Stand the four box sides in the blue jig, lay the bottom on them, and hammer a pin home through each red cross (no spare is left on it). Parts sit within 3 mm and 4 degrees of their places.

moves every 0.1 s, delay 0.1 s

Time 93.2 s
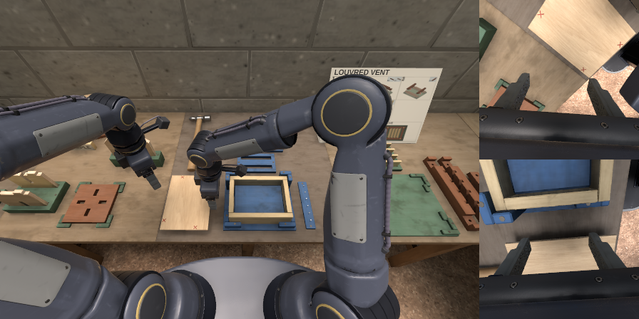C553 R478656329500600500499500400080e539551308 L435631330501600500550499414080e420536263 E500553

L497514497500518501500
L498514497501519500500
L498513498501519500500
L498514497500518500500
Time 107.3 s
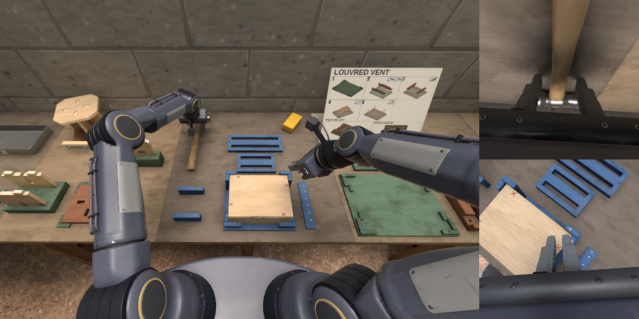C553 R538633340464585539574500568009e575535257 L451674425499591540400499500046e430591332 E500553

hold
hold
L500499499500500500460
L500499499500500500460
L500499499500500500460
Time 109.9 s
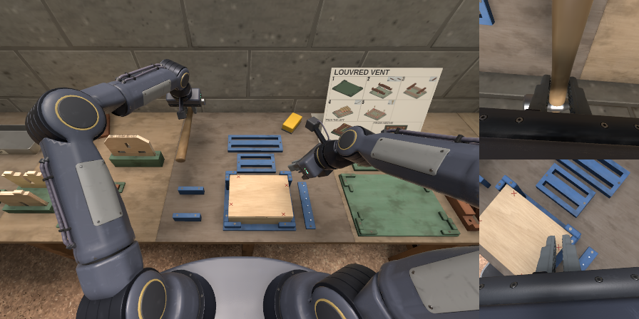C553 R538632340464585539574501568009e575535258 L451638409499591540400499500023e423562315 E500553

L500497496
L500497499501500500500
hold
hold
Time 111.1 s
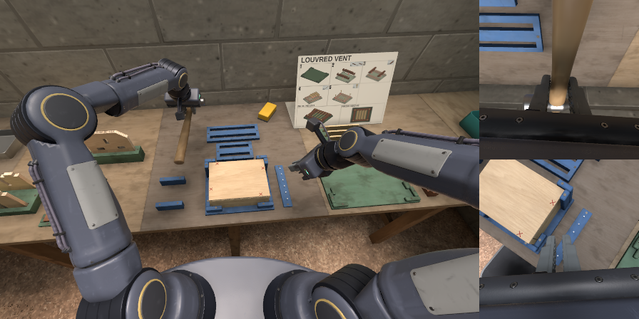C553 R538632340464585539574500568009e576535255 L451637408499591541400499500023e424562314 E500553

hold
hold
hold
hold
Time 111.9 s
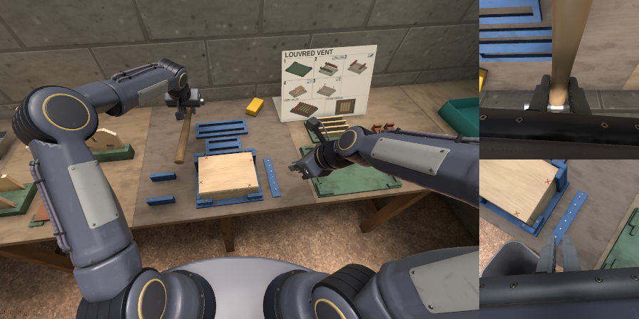C553 R538633340464585539574500568009e575535257 L451637408499591541400499500023e423562314 E500553

hold
hold
R500499499500500500535 L499497495500496500500
L498497491501491500500
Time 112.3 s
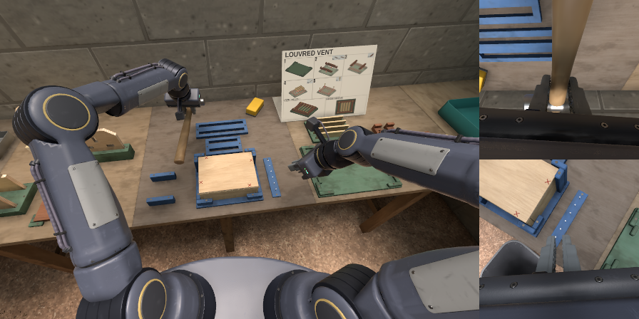C553 R538632340464585539574501568009e575535257 L451637407498592540400499497023e424561314 E500553

L496495486501484500500
L495494481500478500500
L494493478500475500500
L494495477501474500500
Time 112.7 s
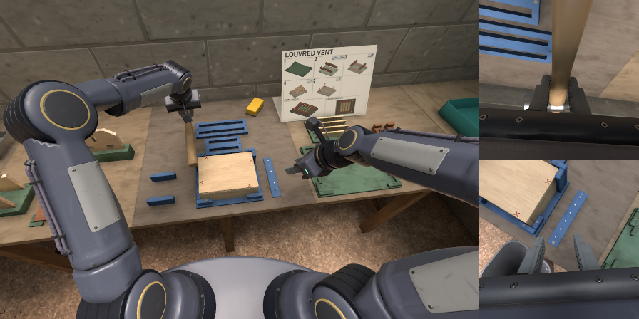C553 R538632340464585538574501568044e575535257 L449636401486591538405499469023e428556310 E500553

L493494476501474500500
L493494476500474500500
L494494476500473500500
L494495476500474500500
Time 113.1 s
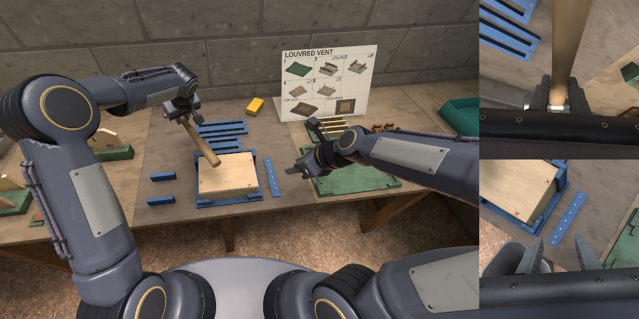C553 R538632340464585538574501568044e575535258 L446634391473591531424499434023e433551306 E500553

L495495476501474500500
L495495476501474500500
L496495476500474500500
L496495476500473500500
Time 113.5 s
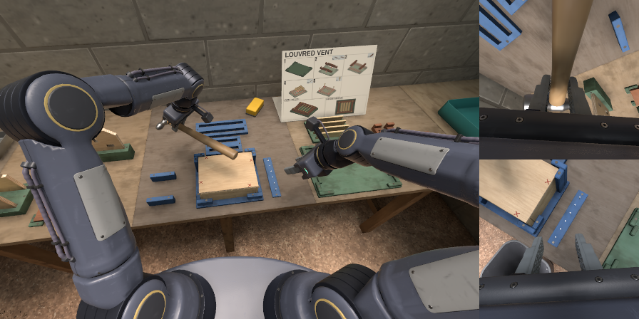C553 R538632340464585538574501568044e575535258 L444633381463591519454500411023e436549304 E500553

L498496476500473500500
L499497477500473500500
L500498479499474499500
L501498481497474498500
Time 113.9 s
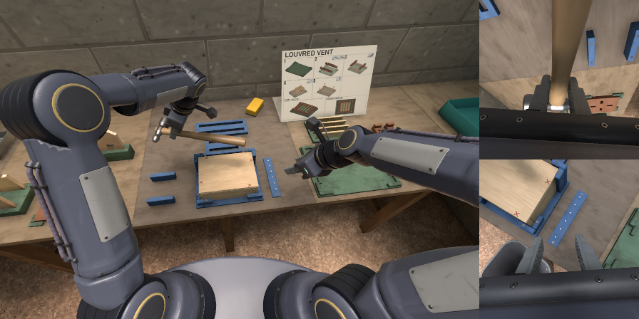C553 R538632340464585539574501568044e575535258 L443633372460591502493499400023e439548304 E500553

L502498482497474498500
L502498482497475498500
L503498482496475498500
L504499482496474498500
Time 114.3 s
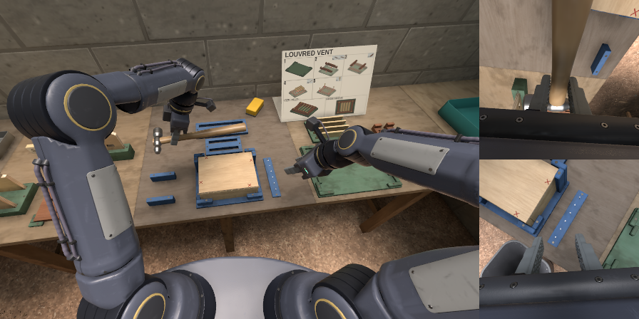C553 R538632340464585539574501568044e575535258 L444632365466592483530494405023e440549306 E500553

L505500483496474498500
L505500484497474498500
L505499485497474498500
L506499485496474498500
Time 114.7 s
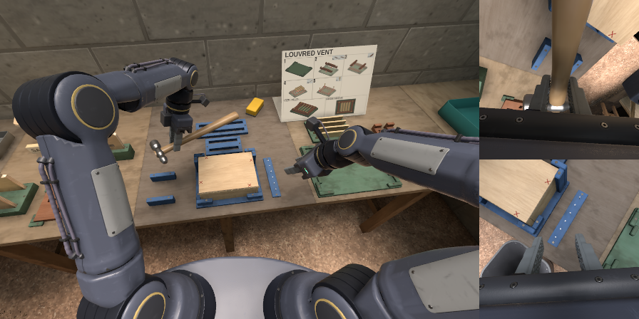C553 R538632340464585538574501568044e575535258 L446633358479592467564488424023e439550307 E500553

L506500486496475498500
L506500487496475498500
L507499489496474498500
L508499490496475496500
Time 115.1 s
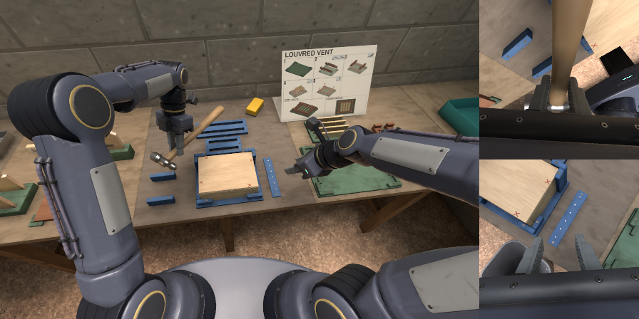C553 R538632340464585539574501568044e575535258 L449634353496590457587482454023e437551307 E500553

L509500490497478491500
L510500490497482485500
L513499491498485480500
L514499493498486478500
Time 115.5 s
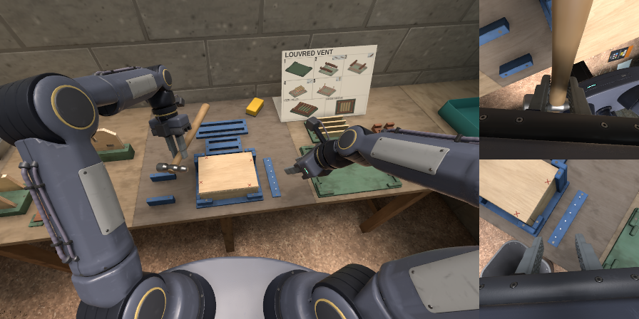C553 R538632340464585538574501568044e575535258 L454634350526586456591463481023e430550305 E500553

L514499496498486477500
R499499498 L513498499498486477500
R492498496 L514498500498486477500
R483497493 L513498500498487477500
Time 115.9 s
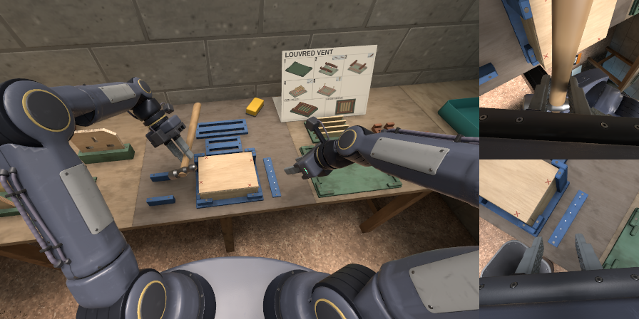C553 R537632340464585538574501568044e575535257 L460634349561570463575434501023e421553304 E500553

R470495489 L513498499500492476500
R457493485 L513497500501495474500
R449492483 L514497500502498474500
R450492484 L513497500503500475500
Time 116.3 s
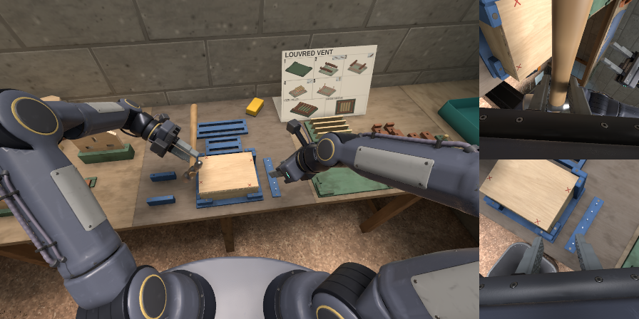C553 R521630335464585539573500568044e574534257 L465634349585543470546412506023e413559306 E500553

R462495488 L510498499503501480500
R473497492 L507498499502500486500
R479497495 L505498500501500490500
R481497496 L504499499501500491500
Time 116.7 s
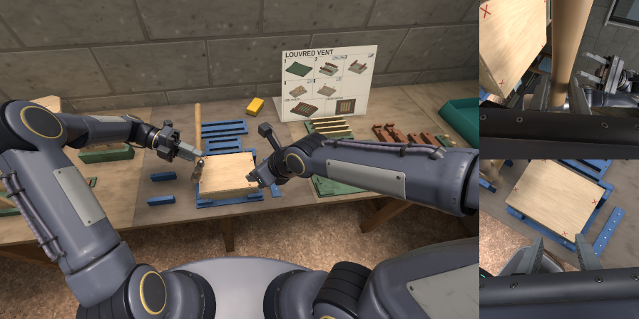C553 R507628332464585539574500568044e569533260 L469634350593523471525403502023e408566310 E500553

R481497496501500500500 L504499499501500490500
R473497498 L506501499501500488500
R459496499 L508505500502500484500
R450497502e445496501 L507512500502500485500
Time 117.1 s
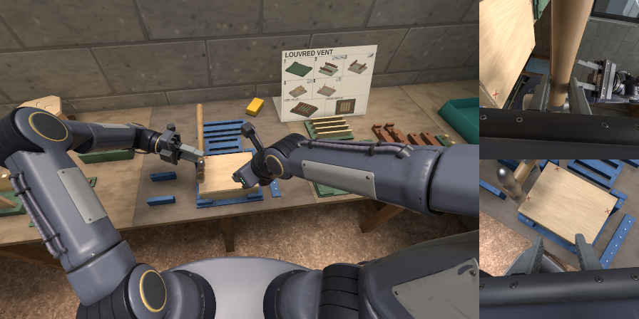C553 R495627331464585539574500568044e556531260 L471635350595507471507400500023e405574314 E500553

R447497504e441500500 L504516500
R455498504e450503499 L502513499
R469498503e465504499 L502506498499500500500
R483499502e479503499
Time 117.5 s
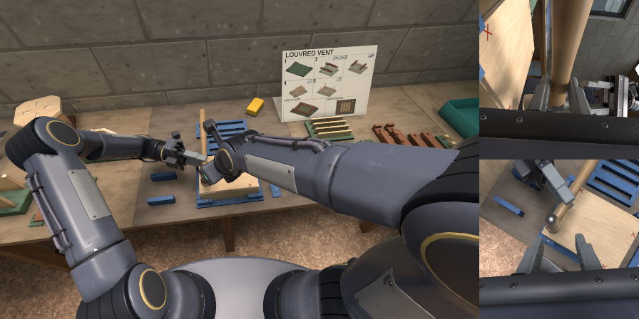C553 R477627333465585539574499568044e536531259 L472641350596500471500400500023e405581317 E500553

R494499500 L501499499
hold
hold
L501498499
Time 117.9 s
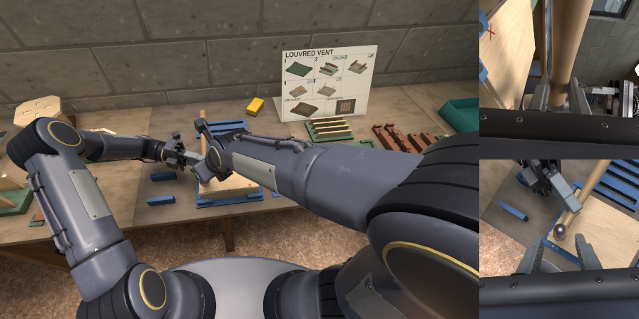C553 R475627334464585539574500568044e533532259 L472641350596500471500400500023e404581317 E500553

hold
hold
R503499499 L502498499
hold
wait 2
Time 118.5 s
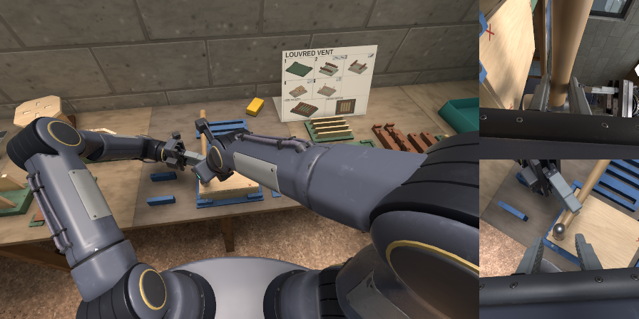C553 R475627334464585539574500568044e534532259 L472641350596500471500400500023e404581317 E500553

R498505502 L500501499501500498500
R495512505e484504508 L500504499501500497500
R492519508500501500500e477507512 L499506499501500496500
R491521509e476508515 L499505499501500496500
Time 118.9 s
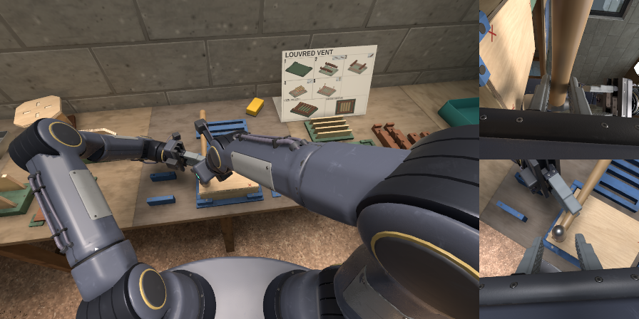C553 R474630336464585539574500568044e528533261 L472642350596498471497400499023e404584318 E500553

R491520508e479508515
R493515506500500501500e483507512
R497508503
hold
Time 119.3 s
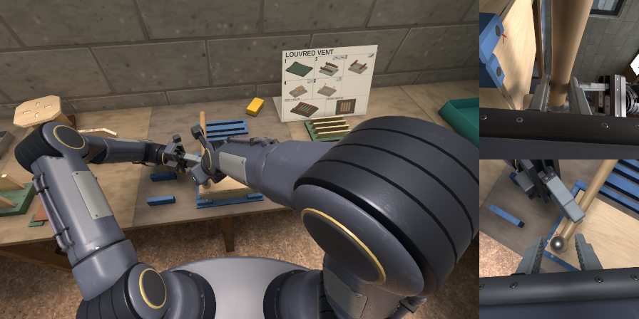C553 R470638339464585539574500567044e522536266 L472643350596495471495400498023e403586318 E500553

hold
R501499498500500500460
R501499499500500500460
R501499499500500500460
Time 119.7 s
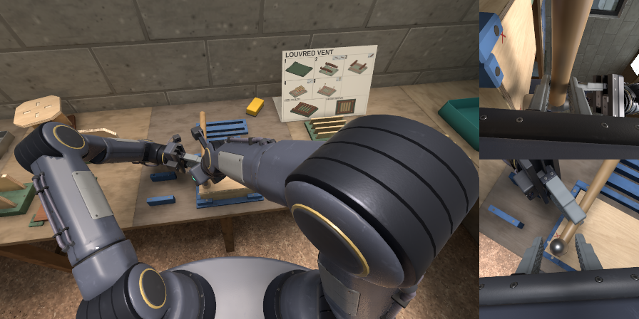C553 R470638339464585539574500567041e522536266 L472643350596496471495400498023e403586318 E500553

R501499499500500500460
hold
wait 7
L501499499500500500513
hold
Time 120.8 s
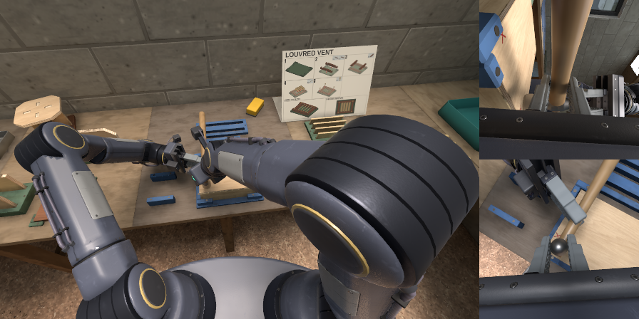C553 R470638339464585539574500567022e522536266 L472643350596496471495400498023e403586318 E500553

hold
hold
hold
hold
L501500502500499500500
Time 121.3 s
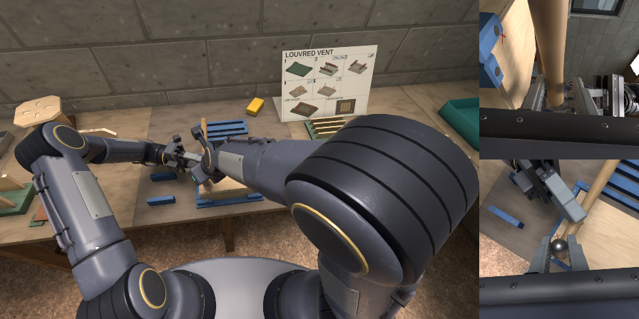C553 R470638339464585539574500567022e522536266 L472643350596495471495400498036e403586318 E500553

L501500506500497501500
L501499513500493501500
L500499522500489501500
L500499530499485502500
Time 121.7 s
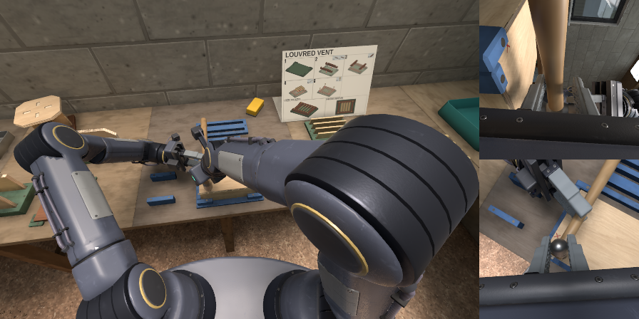C553 R470638339464585539574500567022e521536266 L472644356598496480496400498036e403586318 E500553

L501499533499483502500
L501499533499483502500
L500499532499484502500
L499499527500486502500
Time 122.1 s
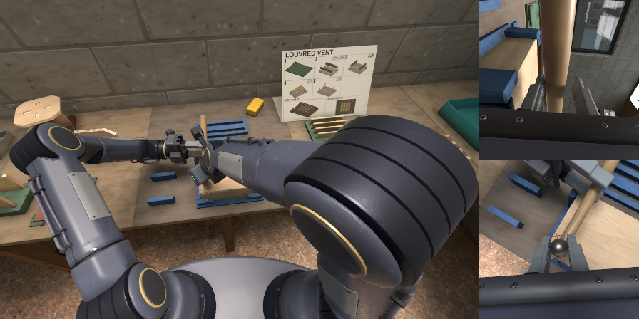C553 R470638339464585539574500567022e521536266 L472644370600499503499400500036e402585317 E500553

L500499518500490501500e502498501
L501499509500495500500
L501499503500498500500
L501500500
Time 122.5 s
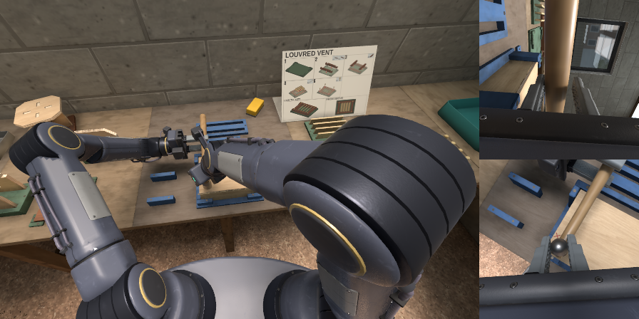C553 R470639339464585539574500567022e521536266 L472644375599500513500400500036e402585317 E500553

hold
L501499499500500500464
L501499499
hold
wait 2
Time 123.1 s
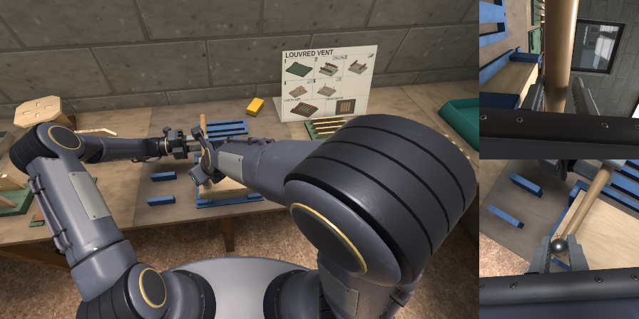C553 R470639339464585539574500567022e521536266 L471644375599500513500400500028e402585317 E500553

hold
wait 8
R501498499500500500518
hold
hold
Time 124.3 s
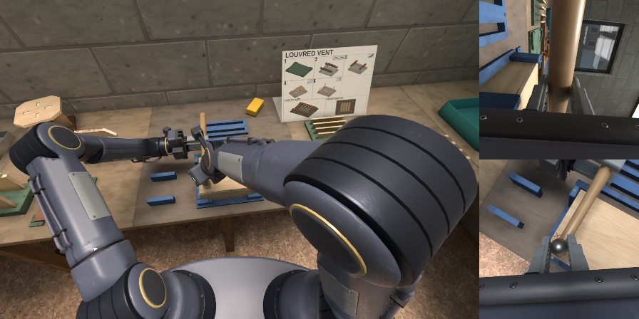C553 R470638339465585539574500567029e521536266 L472644375599500513500400500028e402585317 E500553

hold
hold
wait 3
R502497498
R504493496
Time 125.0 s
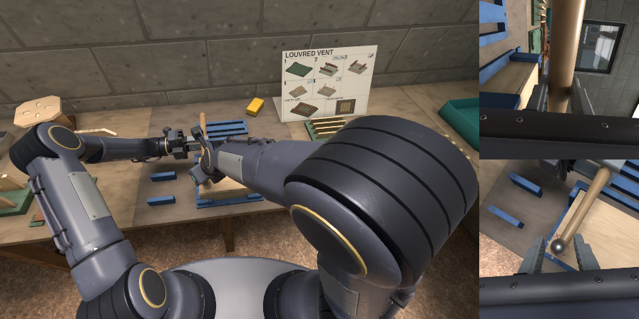C553 R470638339465585539574500567040e521536266 L472644375599500513500400500028e402585317 E500553

R507486492 L501497499
R510478489 L501494499
R511476488 L501491499
R509481491 L501489499
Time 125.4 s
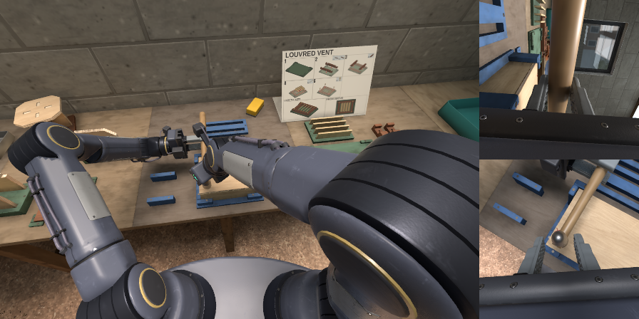C553 R473631335464585539574500567040e526533259 L472642375599500513500400499028e402584317 E500553

R505489495 L501491499
Re500500494 L501495499499500500500
R501498499 L501497499498500500500
hold
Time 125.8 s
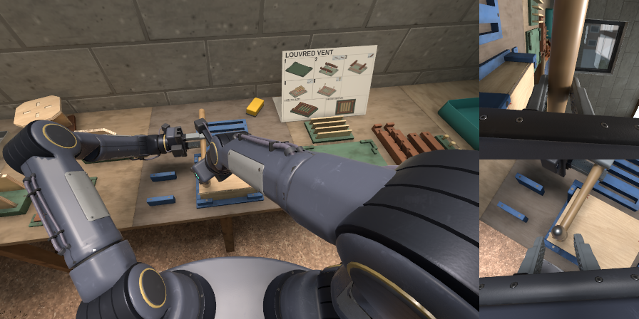C553 R474628334465585539574500567040e528533255 L471640375599500513500400498028e402582316 E500553

hold
R509503500501500500470 L501499499498500499500
R520506501
R535511503
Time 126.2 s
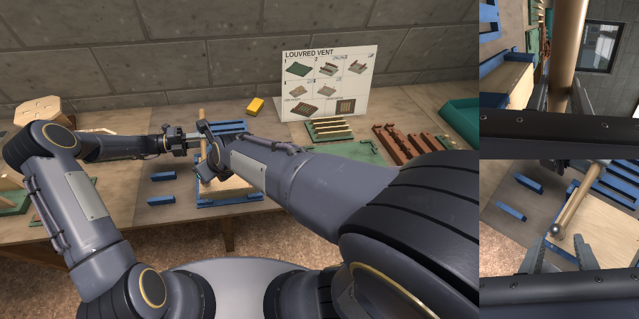C553 R478629335465585540574500567040e530532256 L472640375599500513500400499028e402582316 E500553

R546515504
R552518505
R554519505
R553518505
